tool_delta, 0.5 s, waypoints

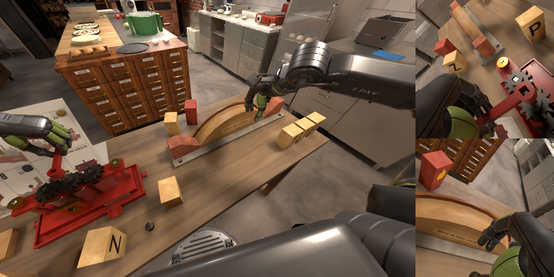R 161 310 391, 0 100 0, -24 0 97, 38, tips 15 20 125, 24 73 125, 7 73 125, -10 40 66, -22 39 59. L -436 326 230, -2 100 -3, -89 -4 -46, 11, tips 16 -38 123, 22 -64 125, 4 -63 123, -13 -71 122, -27 -73 109. Base. Camera 1317, 0 76 66, 100 0 0

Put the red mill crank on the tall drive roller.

R500500500500500500501t500500499i500500500m500499500r500500500l500500500 L500500506500500500489t500485495i499507498m501506497r500500500l500500500 B500500500
